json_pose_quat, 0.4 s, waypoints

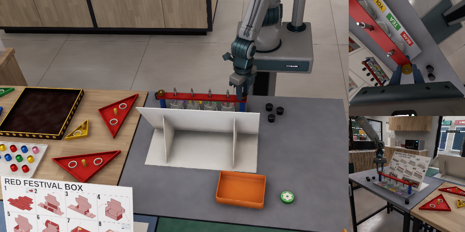R 454 -67 118, 0 0 -100, -83 56 0, 29. Base. Camera 1676 6 1202, -69 -21 -69, -19 98 -10
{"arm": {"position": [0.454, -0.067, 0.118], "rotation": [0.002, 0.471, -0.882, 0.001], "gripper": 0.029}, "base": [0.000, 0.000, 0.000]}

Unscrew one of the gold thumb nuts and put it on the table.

{"arm": {"position": [0.454, -0.067, 0.117], "rotation": [0.002, 0.760, -0.650, -0.002], "gripper": 0.000}}
